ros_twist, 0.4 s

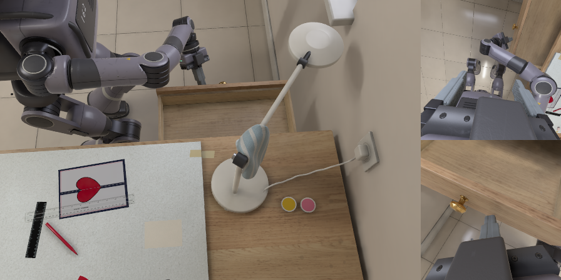R 475 -115 46, 24 -66 -71, -82 -53 21, 0. L 404 -7 464, 0 0 -100, 0 -100 0, 94. Camera 473 -807 1186, 2 38 -92, 100 -6 -1

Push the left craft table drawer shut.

right_twist: {linear: {x: 0.001, y: -0.195, z: -0.002}, angular: {x: -0.12, y: -0.01, z: -0.08}}
right_gripper: {position: 0.000}
left_twist: {linear: {x: 0.000, y: 0.001, z: 0.000}, angular: {x: 0.00, y: 0.00, z: 0.00}}
left_gripper: {position: 0.094}
